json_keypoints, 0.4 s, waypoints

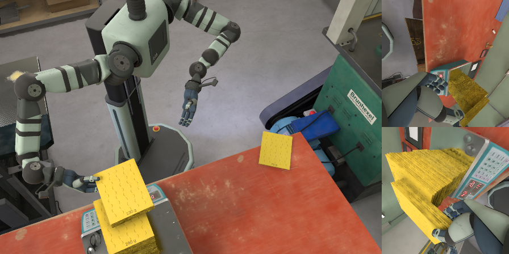R 206 -583 355, 86 42 27, 27 7 -96, 27, tips 13 19 104, 18 59 106, 4 58 106, -11 57 102. L 345 -216 328, 11 -96 24, -5 24 97, 59, tips 13 -3 104, 18 -75 106, 3 -75 105, -11 -75 102. Camera 666 -886 1352, -23 51 -83, 91 41 0
{"right": {"points": [102.5, -633.6, 321.7, 199.6, -584.1, 377.2, 212.4, -581.0, 332.2], "thumb": [13.0, 18.9, 104.4], "index": [18.5, 58.5, 105.5], "middle": [3.8, 58.2, 105.6], "ring": [-10.6, 56.8, 101.8]}, "left": {"points": [332.3, -100.2, 298.7, 343.3, -206.5, 366.0, 347.2, -225.3, 289.3], "thumb": [12.7, -3.2, 104.2], "index": [17.5, -74.8, 105.6], "middle": [2.9, -74.9, 105.4], "ring": [-10.7, -75.3, 102.2]}}

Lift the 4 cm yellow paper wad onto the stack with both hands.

{"right": {"points": [101.2, -668.1, 320.4, 199.0, -615.9, 369.0, 207.7, -613.4, 338.5], "thumb": [15.9, 45.0, 95.4], "index": [17.6, 42.8, 101.0], "middle": [3.9, 49.9, 103.0], "ring": [-10.4, 53.5, 101.0]}, "left": {"points": [355.2, -20.0, 290.5, 375.7, -126.9, 354.8, 379.1, -143.4, 277.1], "thumb": [12.8, -3.3, 104.2], "index": [17.5, -74.7, 105.6], "middle": [2.9, -75.6, 104.9], "ring": [-10.7, -75.3, 101.6]}}
